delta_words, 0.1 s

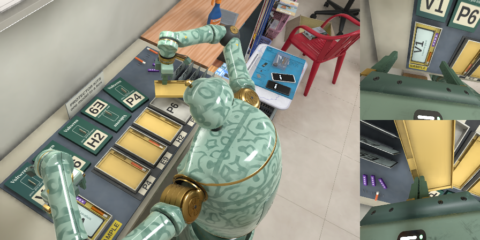R 36 957 963, 0 100 0, 10 0 -100, 1. L -238 920 388, 1 100 -1, 50 1 86, 110. Base. Camera 1898, 8 78 62, 99 -11 0

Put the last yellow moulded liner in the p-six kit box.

R right 7 down 8 near 4 cw 9 close 1 L right 0 B500500500
